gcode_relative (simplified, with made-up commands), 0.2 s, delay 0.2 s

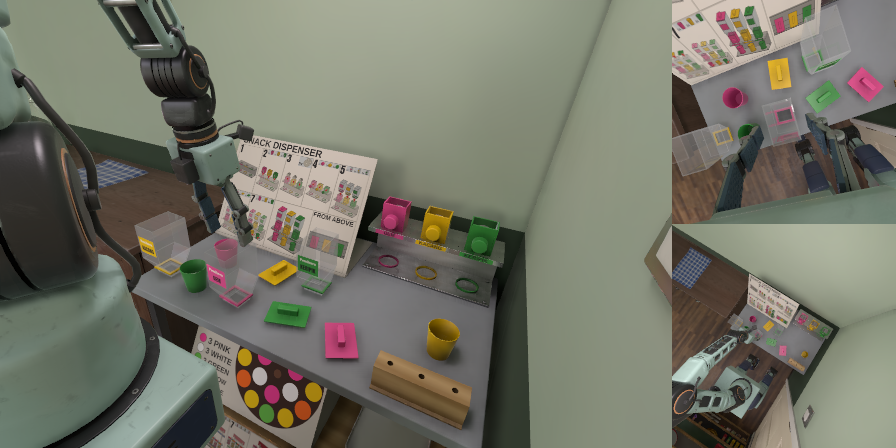R 377 148 186, 20 -2 -98, -9 -100 0, 76. Base. Camera -32 -270 506, 80 37 -48, 45 -89 5

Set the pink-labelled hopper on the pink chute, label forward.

G91 G1 X0.0 Y0.4 Z-0.6 A0.0 B0.1 C-0.1 S75.5
